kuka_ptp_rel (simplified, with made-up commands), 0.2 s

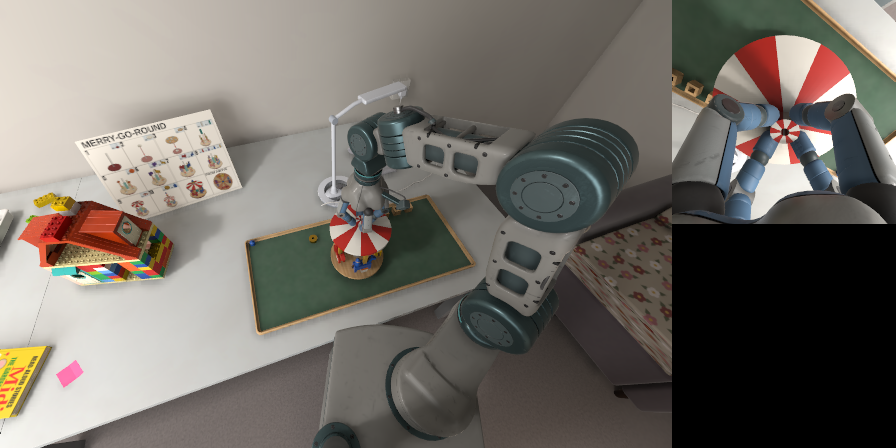R joints 38 -87 11 107 0 63 -56, 423 162 964, 0 -1 -100, -25 97 -1, 23, tips 0 -20 156, 21 0 157, 0 22 157, -21 0 157. Torso joints 564. Base. Head 8 55. Camera 11 173 1525, 57 8 -82, 14 -99 0

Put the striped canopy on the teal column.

PTP_REL {A1 2.93, A2 -2.15, A3 3.98, A4 0.05, A5 -1.33, A6 -3.97, A7 0.36}
GRIP(8.5)
